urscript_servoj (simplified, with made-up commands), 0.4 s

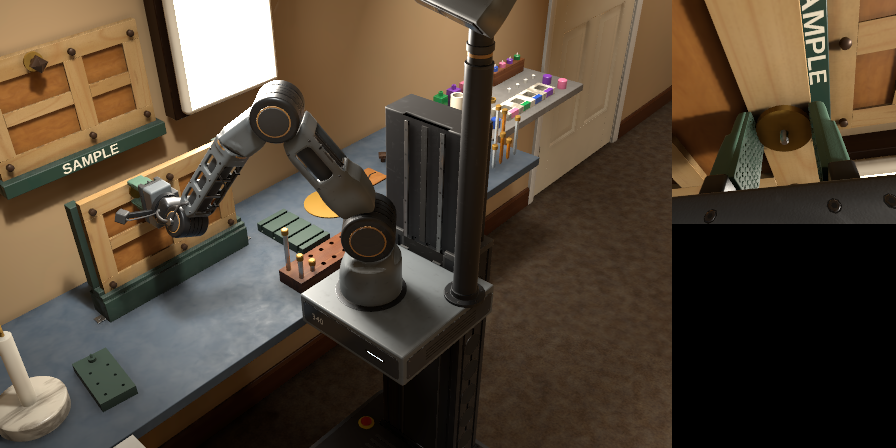R joints 50 26 119 -135 64 66, 311 -489 1117, 0 -100 1, 0 1 100, 40. Torso joints 542. Base. Camera 970 873 1964, -57 -61 -56, -71 71 -5
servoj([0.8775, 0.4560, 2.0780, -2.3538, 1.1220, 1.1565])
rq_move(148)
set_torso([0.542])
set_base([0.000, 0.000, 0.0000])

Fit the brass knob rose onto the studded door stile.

servoj([0.8791, 0.4593, 2.0758, -2.3578, 1.1269, 1.1611])
rq_move(110)
set_base([0.000, 0.000, -0.0001])
